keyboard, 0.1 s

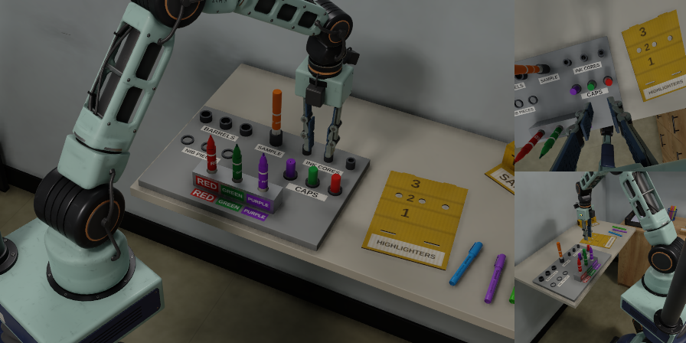R 130 1109 1301, 0 100 0, 90 0 -45, 32. Base. Camera 1270, 0 67 74, 100 0 0

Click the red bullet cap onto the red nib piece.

> d10 f16 w3
